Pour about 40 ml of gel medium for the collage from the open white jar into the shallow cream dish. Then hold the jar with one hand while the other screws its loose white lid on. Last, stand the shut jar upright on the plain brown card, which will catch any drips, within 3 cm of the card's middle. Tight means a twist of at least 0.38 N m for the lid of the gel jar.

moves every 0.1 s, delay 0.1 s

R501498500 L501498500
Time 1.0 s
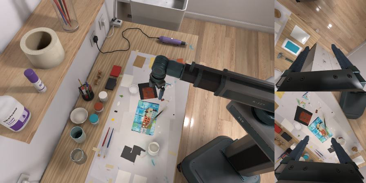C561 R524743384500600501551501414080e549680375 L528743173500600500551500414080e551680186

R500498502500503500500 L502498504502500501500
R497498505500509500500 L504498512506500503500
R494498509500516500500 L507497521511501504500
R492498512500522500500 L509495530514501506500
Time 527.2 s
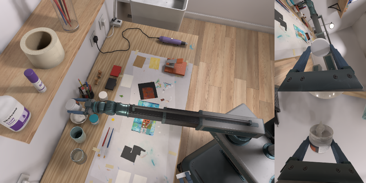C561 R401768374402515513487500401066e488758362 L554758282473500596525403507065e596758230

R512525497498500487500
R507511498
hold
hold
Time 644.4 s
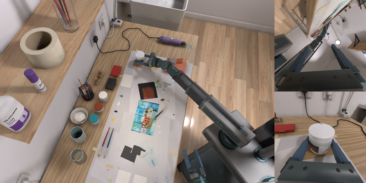C561 R500806492422535552555500583066e565783439 L574789317481509598416447489080e611783258

R501502499e500505500 L501503499e499505500
R501503500e500505500 L500504500e499505500
R501502500e500505500 L500503500e499505500
R501503500e500505500 L501503499e499505500
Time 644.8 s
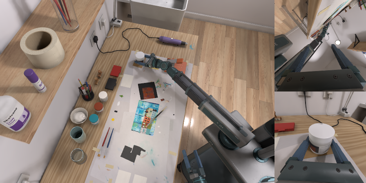C561 R500807492422534552555500583066e565785439 L573791317481509598416447489080e611785258

R501498499e500500500 L501499499e500500500
L500497500
hold
hold
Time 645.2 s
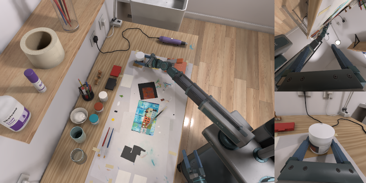C561 R500807492422535552555500583066e566785439 L573791317481509598416447489080e611785258

hold
R500498500500500500514
hold
hold
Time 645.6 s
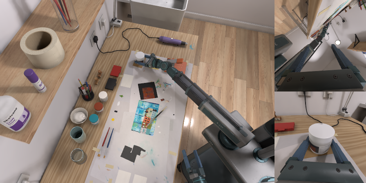C561 R500807492422535552555500583066e565785439 L573791317481509598416447489080e611785258

hold
hold
hold
hold
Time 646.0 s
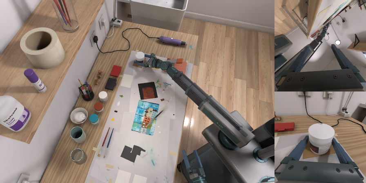C561 R500807492422535552555500583080e565785439 L573791317481509598416447489080e611785258

hold
hold
hold
hold
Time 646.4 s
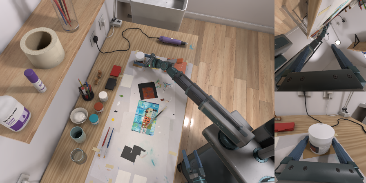C561 R500807492422535552555500583080e565785439 L573791317481509598416447489080e611785258

hold
hold
hold
R509497494
